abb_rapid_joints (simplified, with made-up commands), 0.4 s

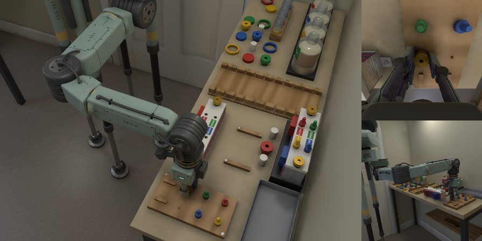R joints 70 92 -87 93 92 -93 -2, 727 -213 35, 0 0 -100, 44 -90 0, 25. Torso joints 590. Base. Camera 1058 -512 889, -48 40 -78, 65 76 -1
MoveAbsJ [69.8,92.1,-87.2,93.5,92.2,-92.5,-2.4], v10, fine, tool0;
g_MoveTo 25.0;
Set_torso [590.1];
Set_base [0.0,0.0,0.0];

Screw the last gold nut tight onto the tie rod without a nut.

MoveAbsJ [69.8,93.4,-85.3,93.4,93.7,-94.4,-2.2], v60, fine, tool0;
g_MoveTo 0.4;
